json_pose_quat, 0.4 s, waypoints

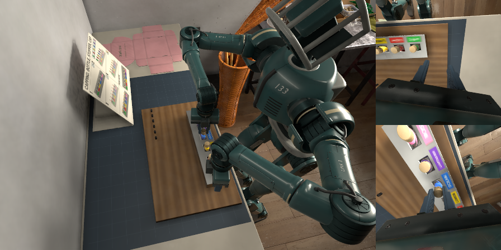R 349 -29 87, 0 0 -100, -97 24 0, 21. L 375 241 161, 0 0 -100, 28 96 0, 45. Base. Camera 551 572 914, -14 -61 -78, -98 22 0
{"right": {"position": [0.349, -0.029, 0.087], "rotation": [0.000, -0.615, 0.788, 0.001], "gripper": 0.021}, "left": {"position": [0.375, 0.241, 0.161], "rotation": [0.001, 0.140, 0.990, -0.001], "gripper": 0.045}, "base": [0.000, 0.000, 0.000]}

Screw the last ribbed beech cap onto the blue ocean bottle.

{"right": {"position": [0.348, -0.029, 0.080], "rotation": [-0.001, -0.339, 0.941, 0.000], "gripper": 0.000}, "left": {"rotation": [0.002, 0.140, 0.990, -0.001]}}
